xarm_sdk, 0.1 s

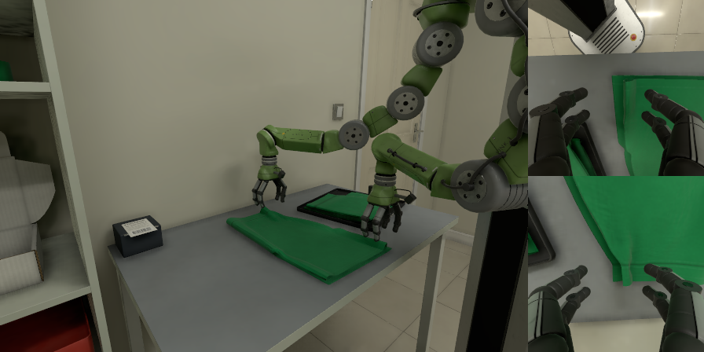R 591 -286 866, 0 0 -100, 68 73 0, 80, tips 18 -48 147, 18 48 147, -18 48 147, -18 -48 147. L 210 -98 853, 0 0 -100, 68 73 0, 80, tips 18 48 147, 18 -48 146, -18 -48 147, -18 48 146. Base. Camera 396 747 1232, 20 -95 -24, -98 -20 -2
right.set_servo_cartesian([590.5, -286.4, 866.3, -179.9, -0.1, 136.9])
right.set_gripper_position(541)
right.move_thumb(18.3, -48.2, 146.6)
right.move_index(18.4, 48.1, 146.6)
right.move_middle(-18.4, 48.4, 146.7)
right.move_ring(-18.4, -48.3, 146.8)
left.set_servo_cartesian([209.6, -98.1, 853.0, -180.0, -0.3, 136.8])
left.set_gripper_position(541)
left.move_thumb(18.3, 48.1, 146.6)
left.move_index(18.4, -48.2, 146.4)
left.move_middle(-18.4, -48.1, 146.5)
left.move_ring(-18.4, 48.1, 146.2)
base.move(0.0, 0.0, 0.0)

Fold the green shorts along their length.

right.set_servo_cartesian([593.4, -283.0, 856.5, -180.1, 0.0, 136.9])
right.set_gripper_position(543)
right.move_thumb(18.3, -48.8, 146.6)
right.move_index(18.4, 48.4, 146.1)
right.move_middle(-18.4, 48.2, 146.7)
right.move_ring(-18.4, -48.0, 146.2)
left.set_servo_cartesian([211.6, -96.2, 844.3, -180.0, 0.2, 136.9])
left.move_thumb(18.3, 48.8, 146.0)
left.move_index(18.4, -49.2, 146.2)
left.move_middle(-18.4, -48.1, 146.2)
left.move_ring(-18.4, 48.8, 145.8)
base.move(-0.1, -0.1, 0.0)
